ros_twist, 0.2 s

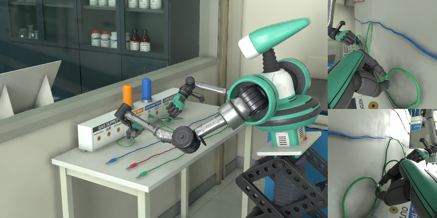R 671 -128 804, 55 30 -78, -53 84 -6, 1, tips 15 36 124, 16 58 126, 6 44 65, -10 41 57, -22 40 52. L 672 202 805, 59 -22 -78, 40 91 5, 1, tips 16 -36 124, 16 -59 126, 6 -44 65, -10 -41 58, -21 -41 52. Base. Camera -616 1866 1574, 53 -80 -29, -83 -55 0

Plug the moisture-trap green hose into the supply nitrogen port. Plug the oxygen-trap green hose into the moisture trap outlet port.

right_twist: {linear: {x: -0.009, y: 0.019, z: 0.065}, angular: {x: -0.31, y: -0.12, z: -0.67}}
right_gripper: {position: 0.000}
right_thumb: {thumb_x: 0.000, thumb_y: -0.036, thumb_z: 0.010}
right_index: {index_x: -0.006, index_y: 0.035, index_z: 0.010}
right_middle: {middle_x: 0.000, middle_y: 0.005, middle_z: -0.003}
right_ring: {ring_x: 0.000, ring_y: 0.000, ring_z: 0.000}
right_little: {little_x: 0.000, little_y: 0.000, little_z: 0.000}
left_twist: {linear: {x: -0.019, y: 0.010, z: 0.069}, angular: {x: 0.35, y: -0.10, z: 0.51}}
left_gripper: {position: 0.000}
left_thumb: {thumb_x: 0.001, thumb_y: 0.010, thumb_z: 0.000}
left_index: {index_x: 0.000, index_y: -0.010, index_z: 0.000}
left_middle: {middle_x: 0.000, middle_y: -0.005, middle_z: -0.006}
left_ring: {ring_x: -0.005, ring_y: -0.003, ring_z: -0.002}
left_little: {little_x: 0.000, little_y: 0.000, little_z: 0.000}
cmd_vel: {linear: {x: 0.000, y: 0.000}, angular: {z: 0.00}}
